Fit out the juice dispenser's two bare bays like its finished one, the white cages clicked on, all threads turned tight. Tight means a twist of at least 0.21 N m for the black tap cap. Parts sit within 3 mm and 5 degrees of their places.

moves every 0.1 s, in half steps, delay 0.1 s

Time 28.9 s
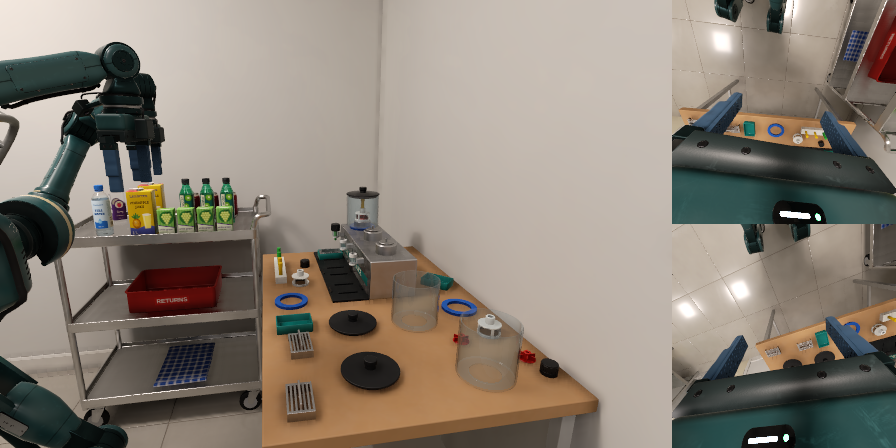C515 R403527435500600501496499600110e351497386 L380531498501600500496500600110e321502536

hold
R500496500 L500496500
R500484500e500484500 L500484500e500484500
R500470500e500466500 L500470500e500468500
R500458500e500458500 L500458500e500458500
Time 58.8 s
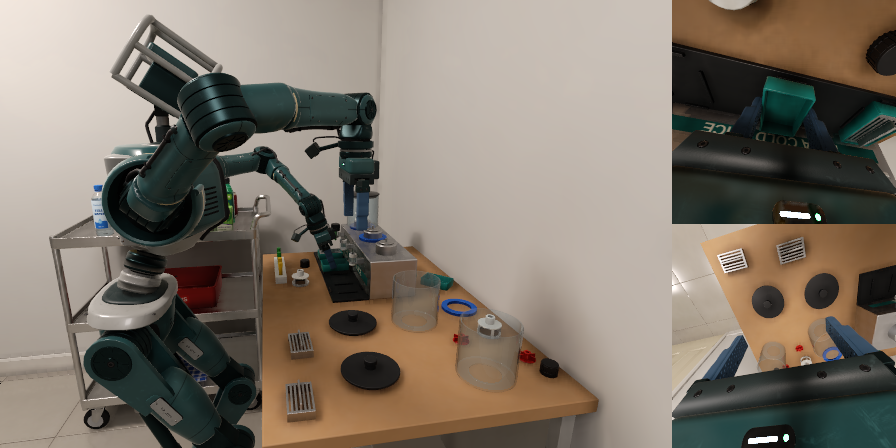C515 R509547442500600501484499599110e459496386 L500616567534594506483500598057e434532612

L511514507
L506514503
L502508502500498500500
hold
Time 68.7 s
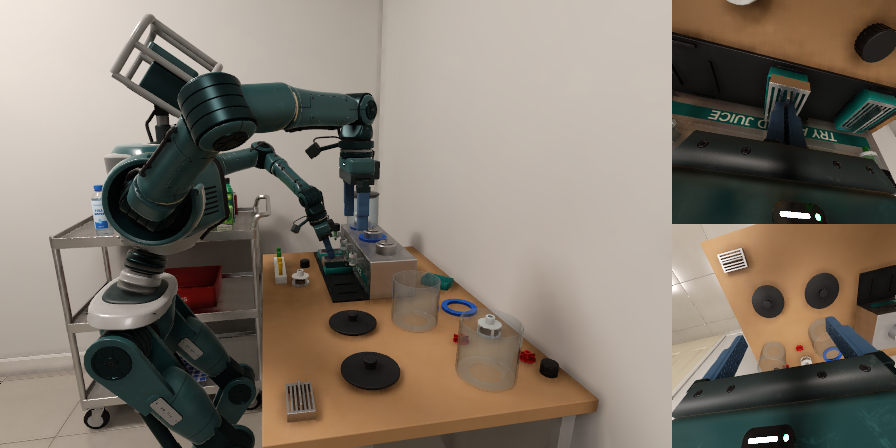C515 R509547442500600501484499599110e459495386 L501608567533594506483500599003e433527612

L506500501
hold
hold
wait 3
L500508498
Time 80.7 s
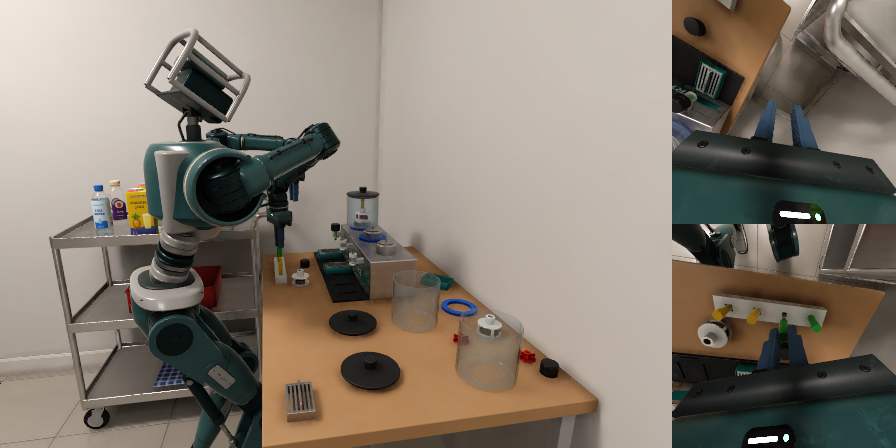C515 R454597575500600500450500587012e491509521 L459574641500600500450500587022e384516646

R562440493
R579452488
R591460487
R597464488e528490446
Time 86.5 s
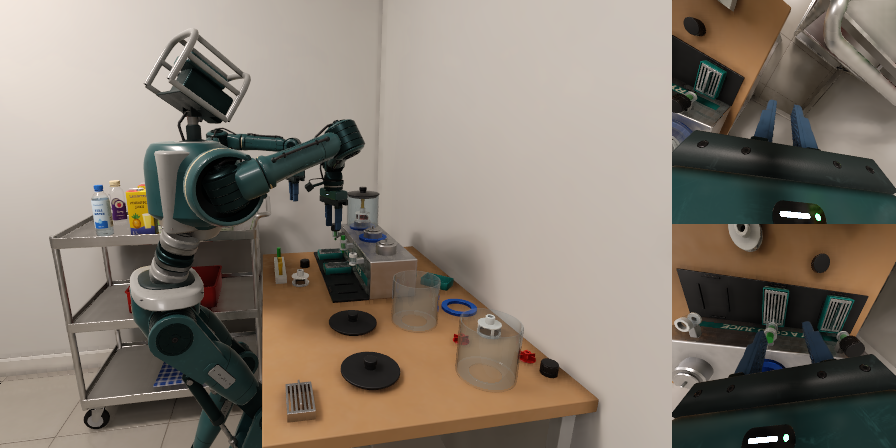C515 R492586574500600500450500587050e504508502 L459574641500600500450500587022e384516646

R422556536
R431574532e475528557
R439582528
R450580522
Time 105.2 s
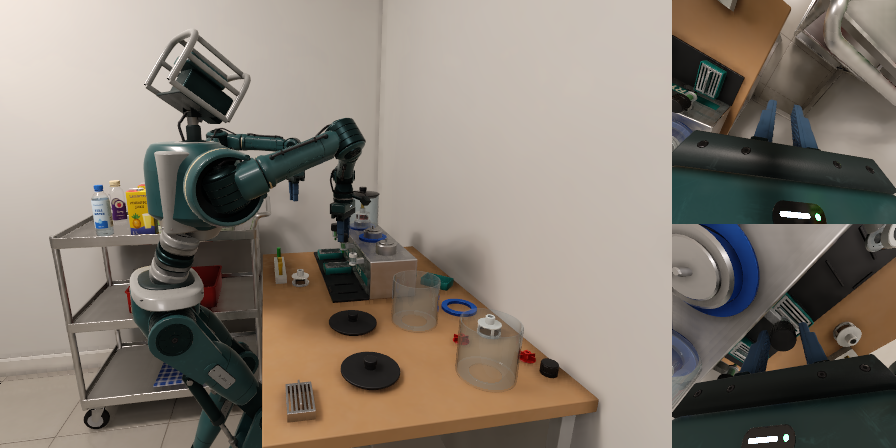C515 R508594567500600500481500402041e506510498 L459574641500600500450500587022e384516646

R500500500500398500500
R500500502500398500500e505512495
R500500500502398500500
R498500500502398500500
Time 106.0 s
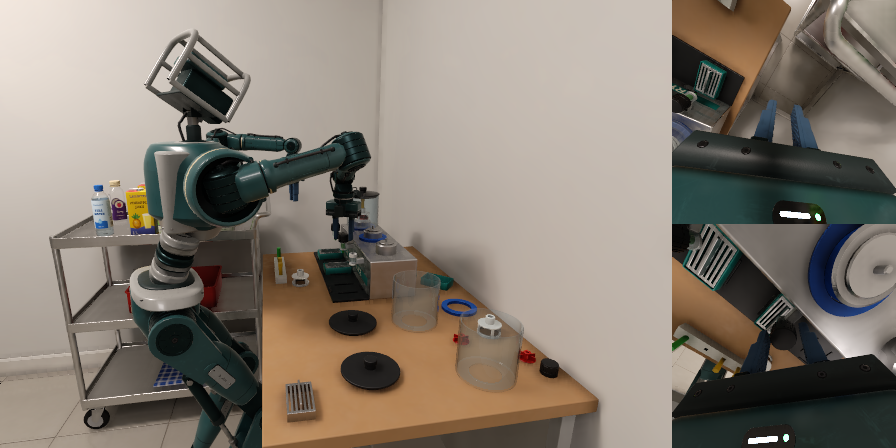C515 R508594567501600501598500480041e509517495 L459574641500600500450500587022e384516646

R500500500500398500500e502506500
R498500500500398500500
R500498502500398500500
R500500500500398500500
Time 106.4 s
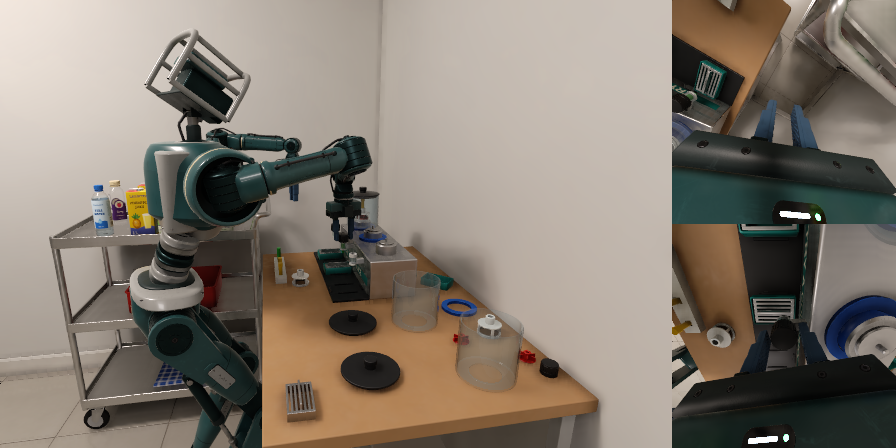C515 R508594567500600501584499555041e510520494 L459574641500600500450500587022e384516646

R500500500500398500500
R500502500500398500500
R500500500500398500500
R500500500500398500500e502506496
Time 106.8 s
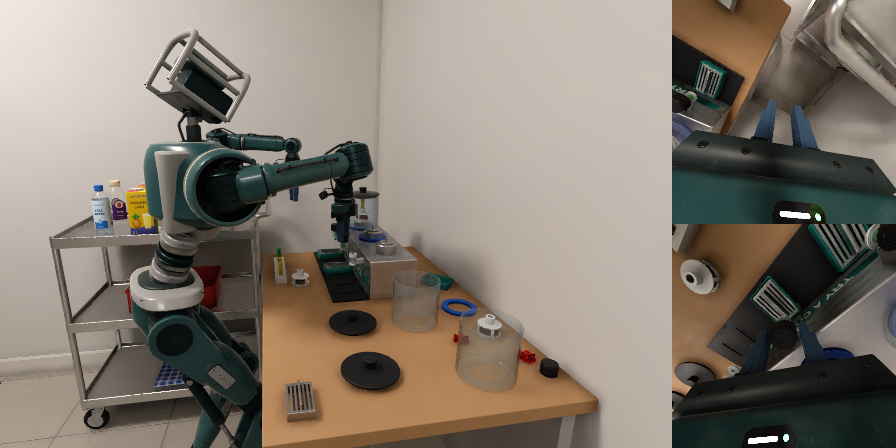C515 R508594567500600501521499598041e511523493 L459574641500600500450500587022e384516646

R500500500500398500500
R500500500500398500500
R500500500500396500500
R500500500500396500500
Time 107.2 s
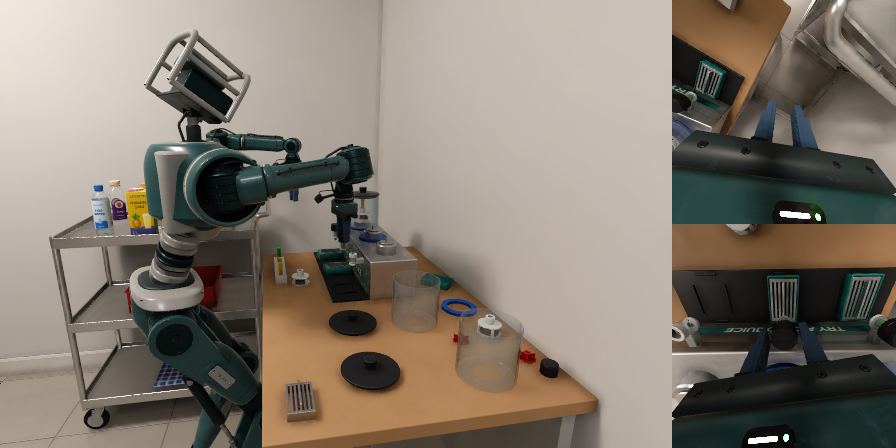C515 R508594567499600500438499578041e511525493 L459574641500600500450500587022e384517646

R500500500500398500500e500502500
R500500500500406500479
R500500500500444500500
R500500500500492500500
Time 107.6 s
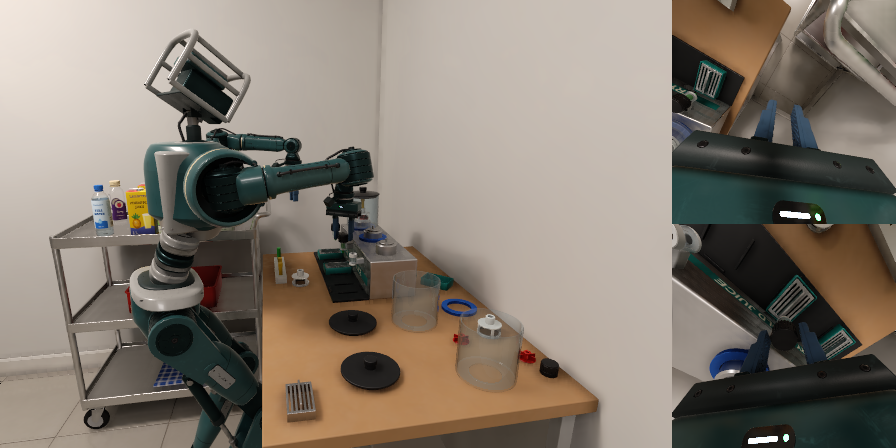C515 R508594567499600500403499526032e511526493 L459574641500600500450500587022e384517646

R500500500500546500500
R500500500500584500500
R500500500500600500500
R500500500500602500500
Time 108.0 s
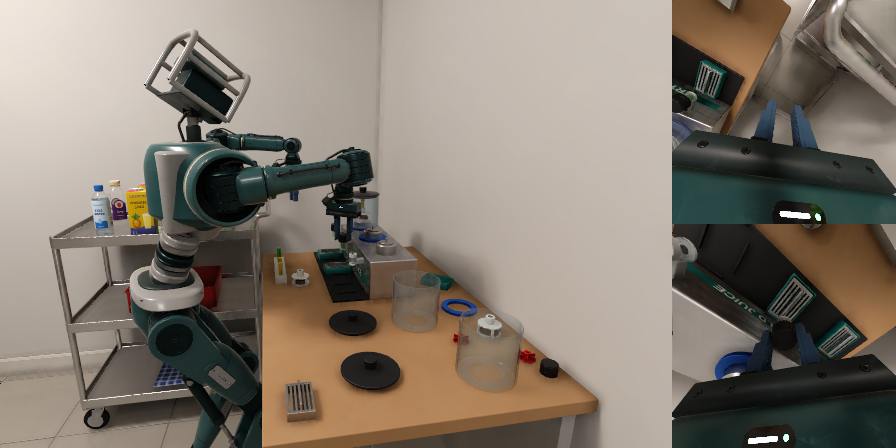C515 R508594567499600500423499564031e511525493 L459574641500600500450500587022e384517646

R500500500500602500500e498486500
R500500500500602500500
R502500500500604500500
R502500500500604500500
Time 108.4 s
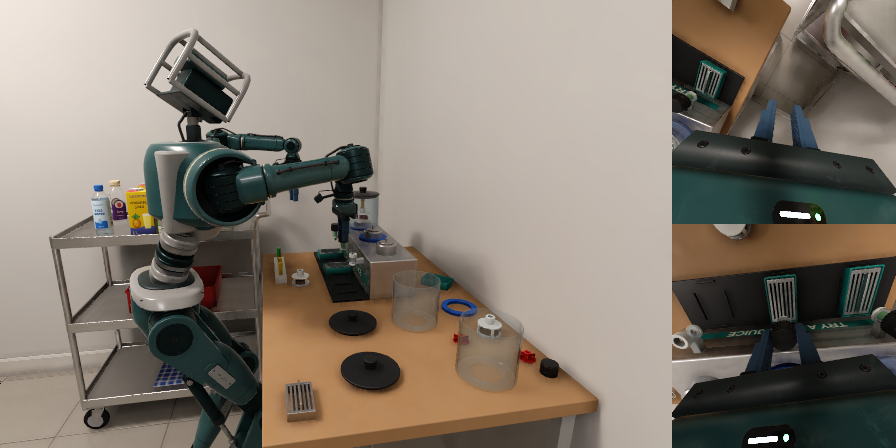C515 R508594567500600501500499600031e511523493 L459574641500600500450500587022e384516646

R502500500500602500500e496486502
R502500500500602500500
R502500498500602500500
R502500498500602500500
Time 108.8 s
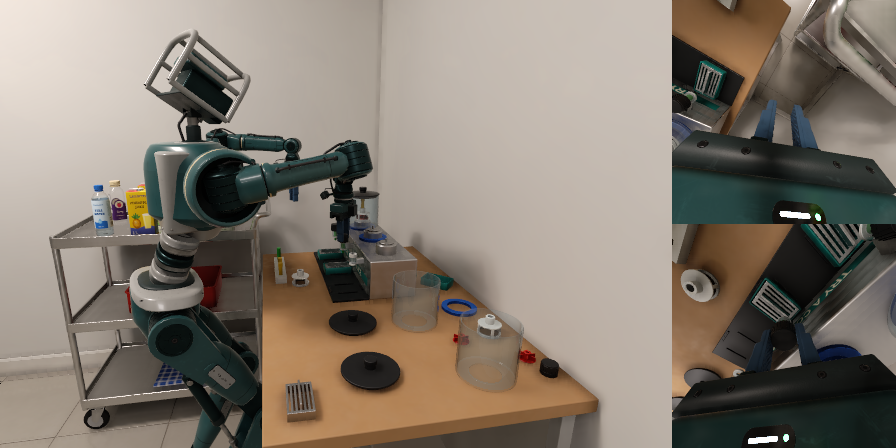C515 R508594567500600501571499571031e510520494 L459574641500600500450500587022e384517646

R502500498500604500500
R502500498500604502500e495482507
R500500498500602502500
R500500498500602500500
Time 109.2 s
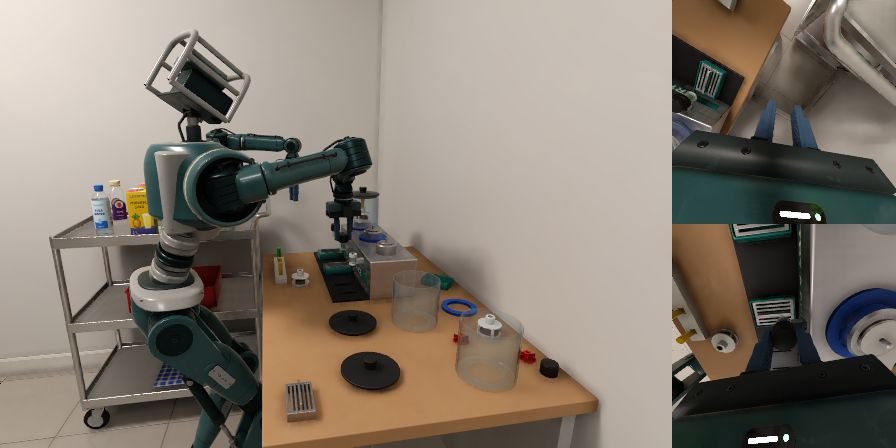C515 R508594567500600501599499510031e509517495 L459573641500600500450500587022e384516646

R500500498500602502500
R500500498500602502500
R500500498500604502500
R500500498500604502500
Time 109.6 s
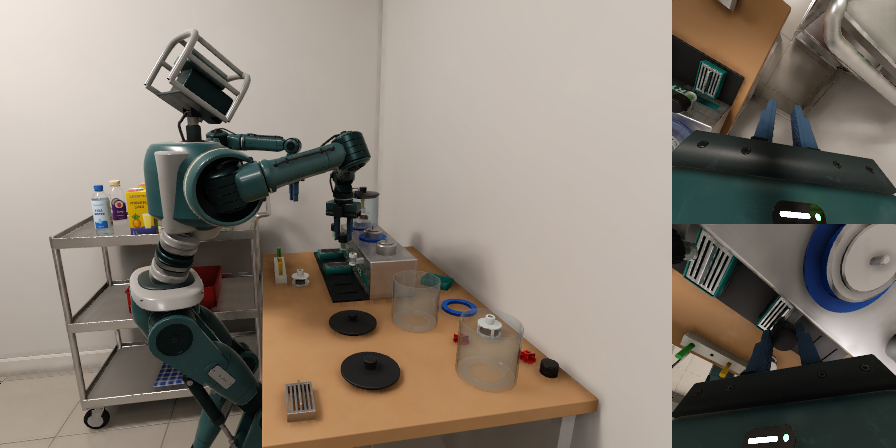C515 R508594567501600501578500437031e508514496 L459574641500600500450500587022e384516646

R500500498500602502500
R500500498500598502500e491480507
R500500498500574502500
R500500498500548502500
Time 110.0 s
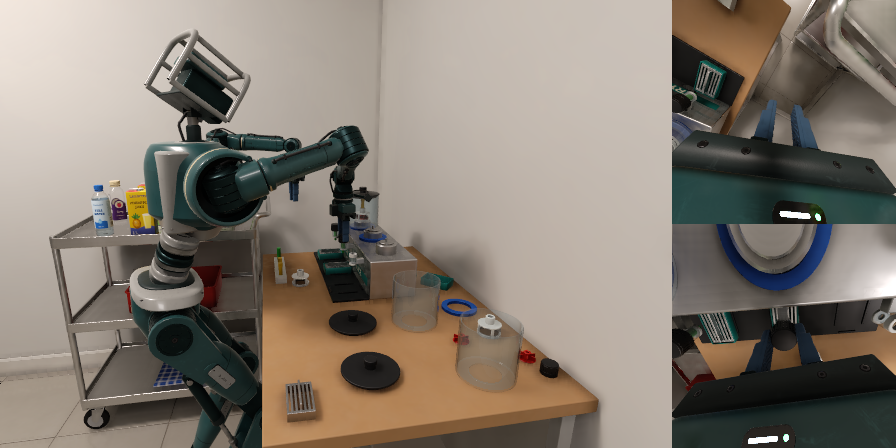C515 R508594567501600500515500401031e506511498 L459574641500600500450500587022e384516646

R500500498500536500500
R500500498500534500500
R500500498500534500500
R500500498500538500500
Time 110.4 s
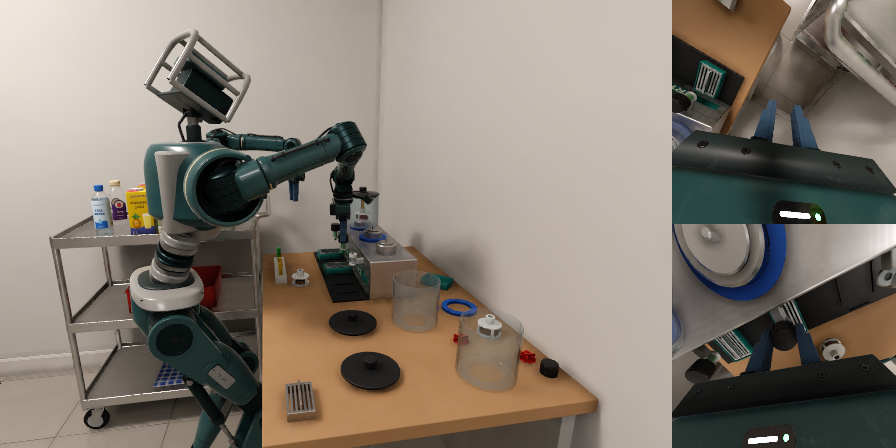C515 R508594567501600500486500401031e506510498 L459574641500600500450500587022e384516646

R500500498500562500500
R500500498500588500500
R500500498500600500500
R500500498500602500500
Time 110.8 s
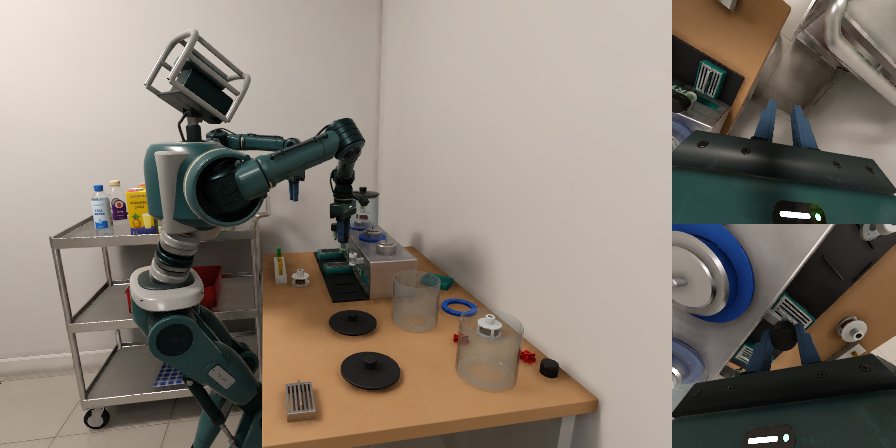C515 R508594567500600500437500422031e504507500 L459574641500600500450500587022e384516646

R500500498500602500500
R500500498500596500500
R500500498500560500500
hold
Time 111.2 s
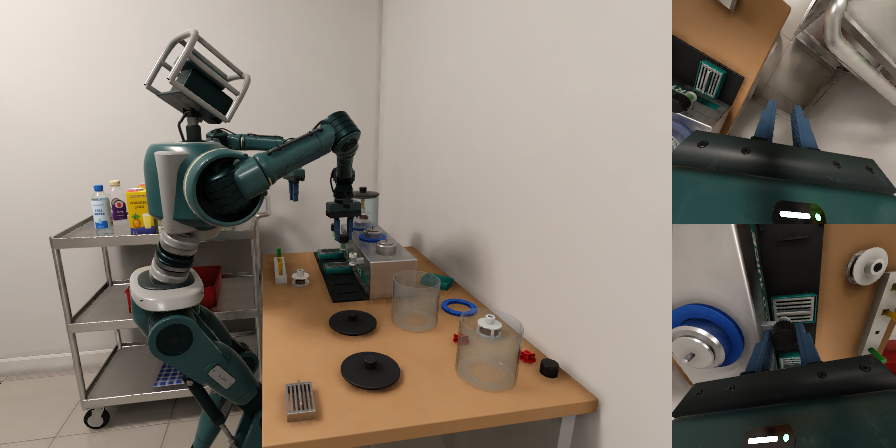C515 R508594567500600500402500483031e501503502 L459574641500600500450500587022e384516646

hold
hold
R502502498500496500510
R502502498500486500500
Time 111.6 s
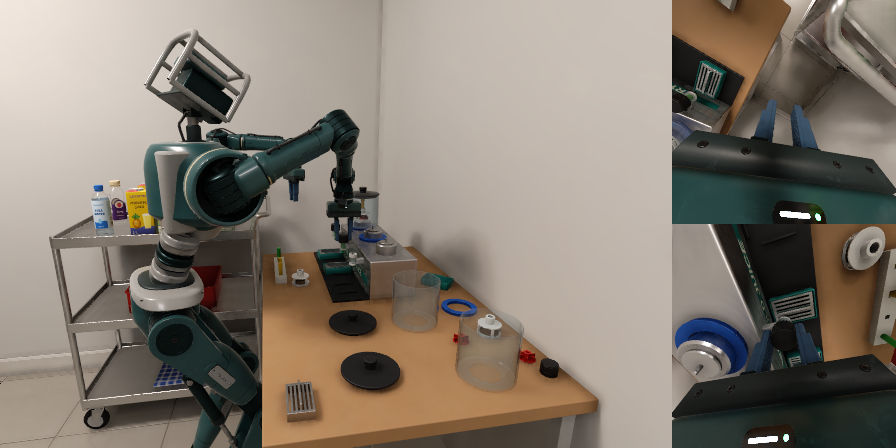C515 R508594567500600500401500485035e501503502 L459574641500600500450500587022e384516646

R500502500502452500500
R498500502502416500500
R498500500500400500500
R500500500500398500500e509514493
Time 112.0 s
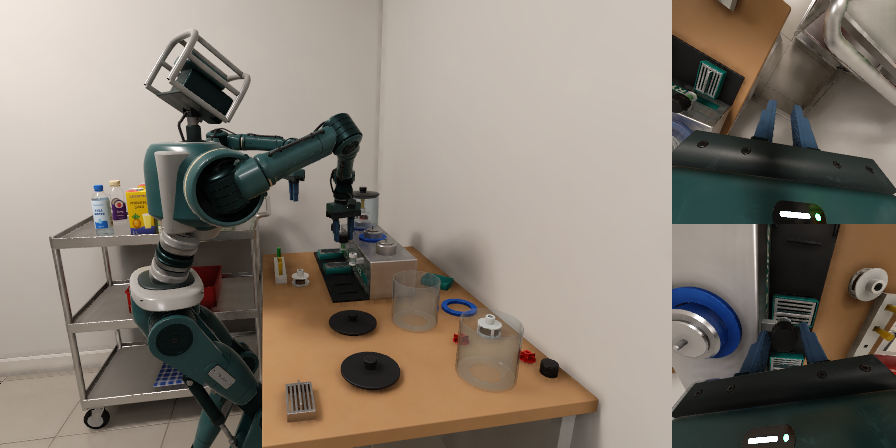C515 R508595567500600500423500436041e504507500 L459574641500600500450500587022e384516646

R500500500500398500500
R500500502500398500500
R500500500500396500500
R500500500500396500500
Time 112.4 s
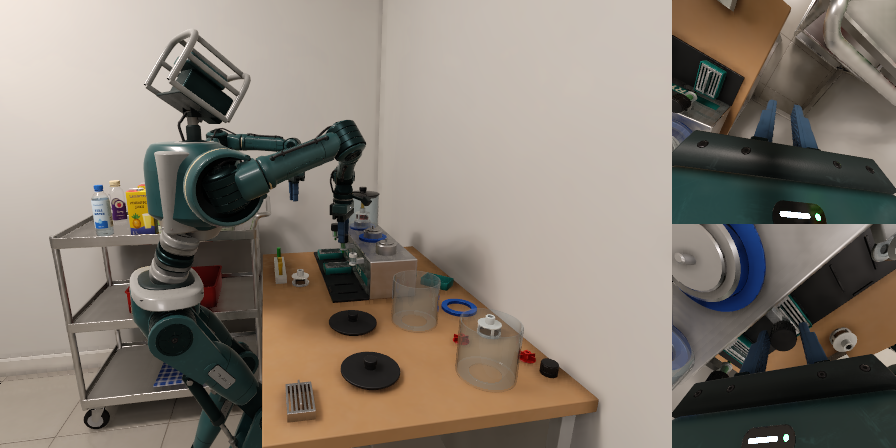C515 R508595567500600500491500400041e506510498 L459574641500600500450500587022e384517646

R500500500500398500500
R500500500502398500500
R500500502502398500500
R500500500500398500500
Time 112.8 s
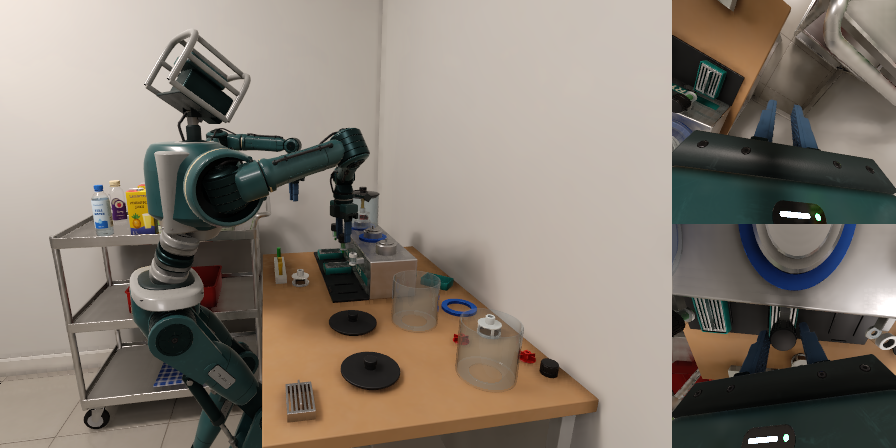C515 R508595567500600501564500423041e508515496 L459574641500600500450500587022e384517646

R500500500500398500500e503508496
R500500500500398500500
R500500500500396500500
R500500500500398500500
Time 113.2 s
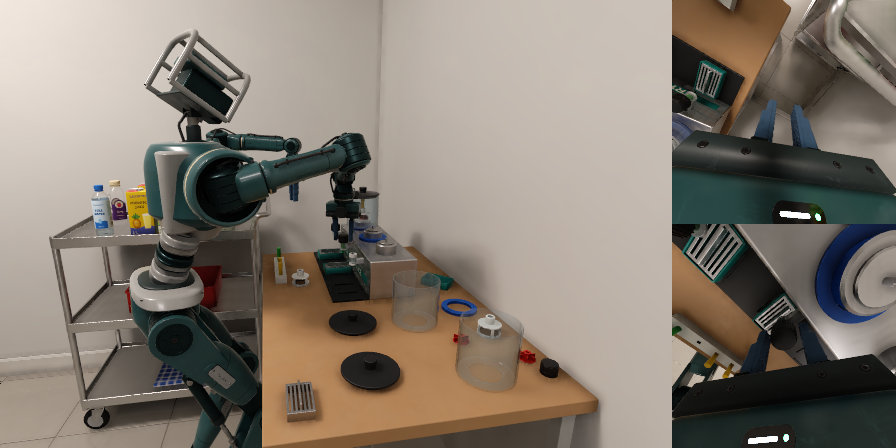C515 R508595567500600501600500491041e509518495 L459574641500600500450500587022e384517646

R500500500502398500500
R500500500502398500500
R500500500500398498500
R498500500500396498500e500506504
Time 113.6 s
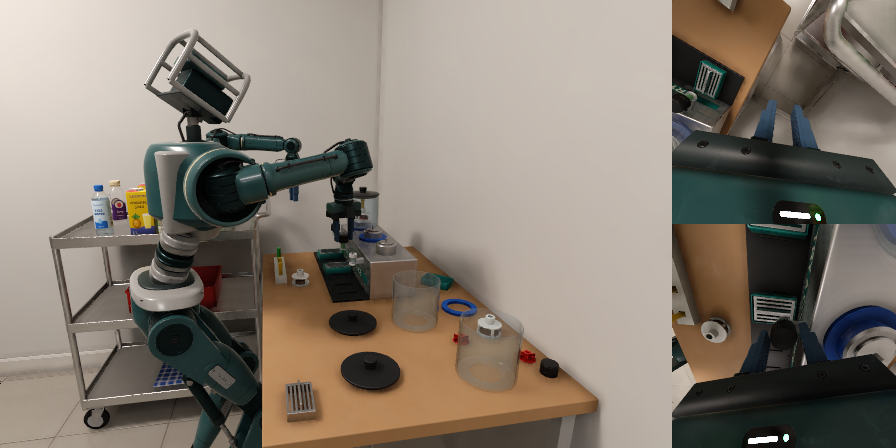C515 R508595567500600501571499571041e511521494 L459574641500600500450500587022e384517646

R500500500500396500500
R500500500500398500500
R500500500500398500500
R500500500500398500500
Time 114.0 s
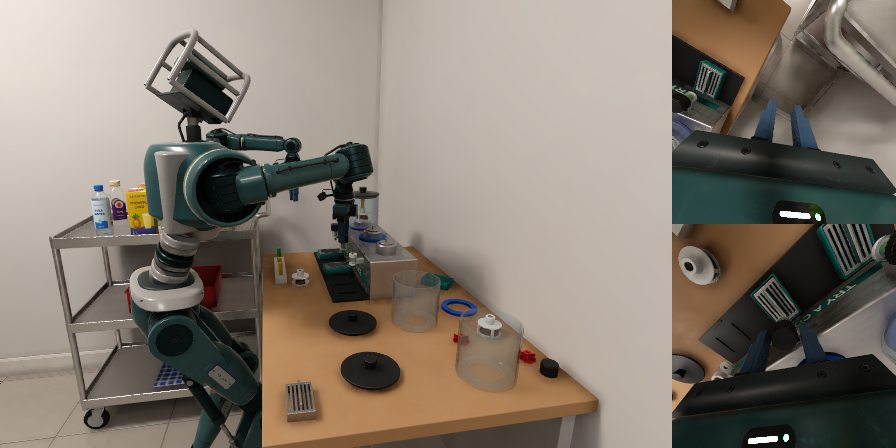C515 R508595567500600501510499600041e511523493 L459574641500600500450500587022e384517646

R500500500500398500500
R500500500500398500500e500504502
R500500500500396500500
R500500500500396500500
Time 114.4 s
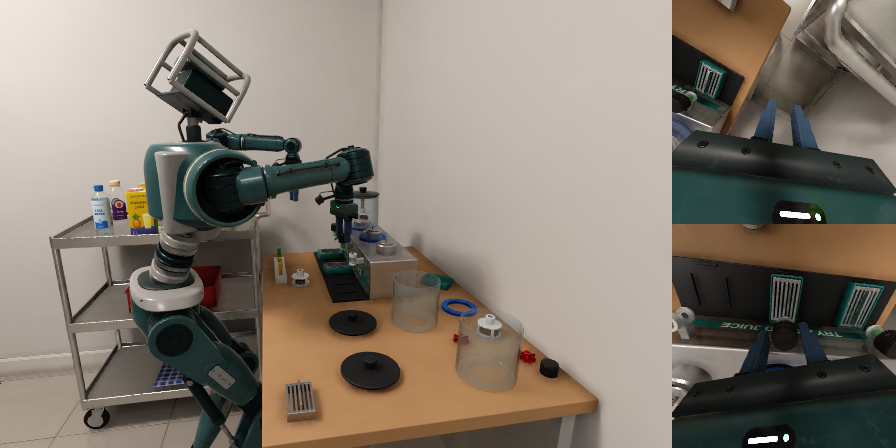C515 R508595567499600501436499577041e511525493 L459574641500600500450500587022e384517646

R500500500500398498500
R500500500500406498479
R500500500500444500500
R500500500500492500500
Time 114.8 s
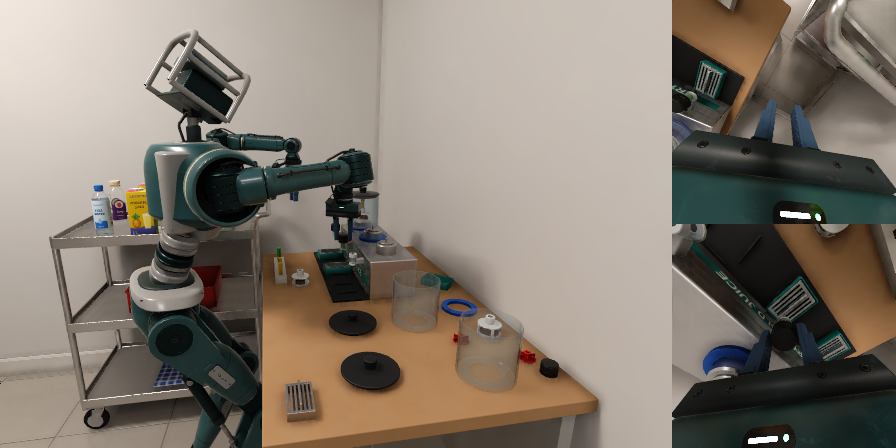C515 R508595567500600500403500525032e512527493 L459574641500600500450500587022e384517646

R500500502500540500500
R500500502500576500500e498488500
R500500502500590500500
R500500500500594500500
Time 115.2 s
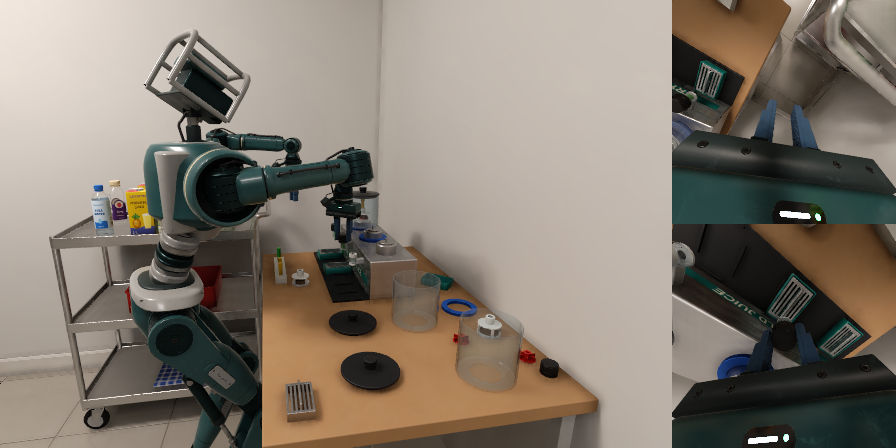C515 R508595567500600500425500566032e511525493 L459573641500600500450500587022e384516646

R502500500500594500500
R502500500500592500500
R502500500500592500500e498488500
R502500500500590500500
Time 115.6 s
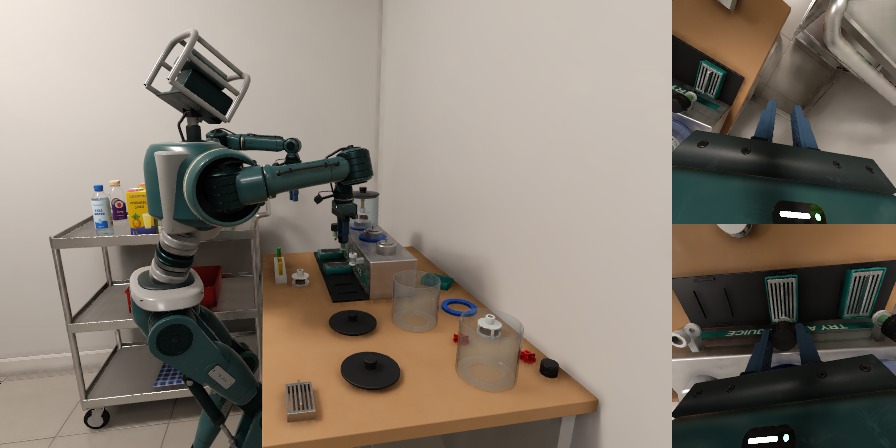C515 R508595567500600500486500599032e511524494 L459574641500600500450500587022e384516646

R502500500500580500500
R502500500500570500500
R502500500500566500500
R502500498500564500500
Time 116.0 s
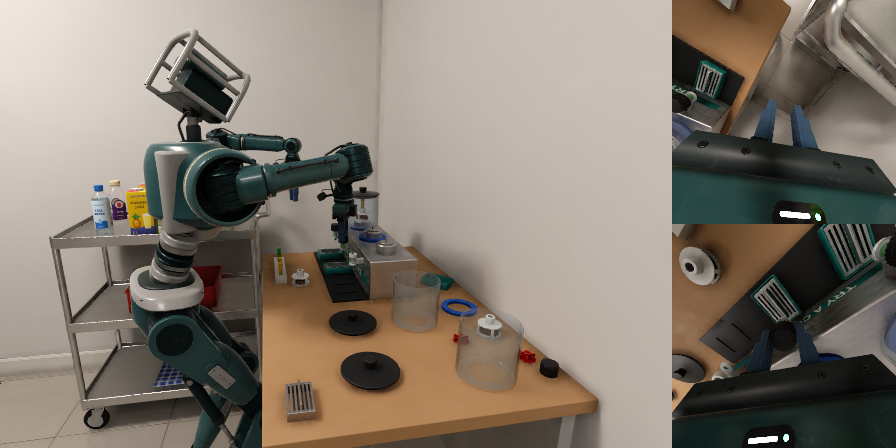C515 R508595567500600500540500592032e511522494 L459574641500600500450500587022e384516646

R500500500500486500500
hold
hold
hold
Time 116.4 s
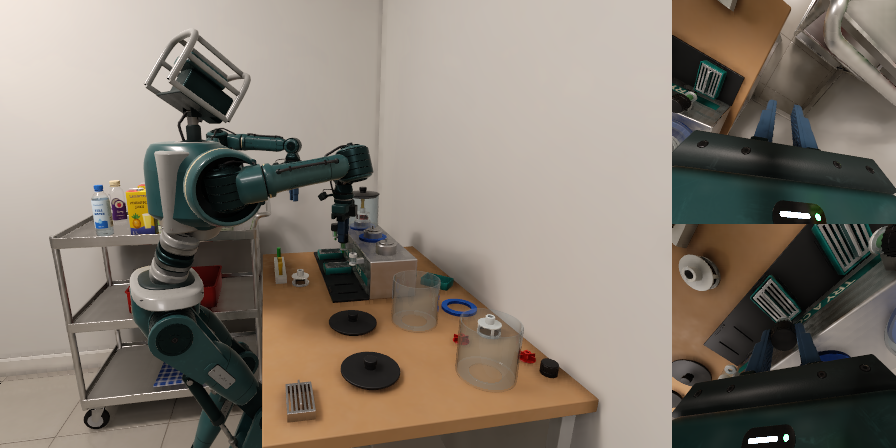C515 R508595567500600501535500594032e511523494 L459574641500600500450500587022e384516646

hold
R500500500500510500500
R500500500500522500500
R500500500500528500500
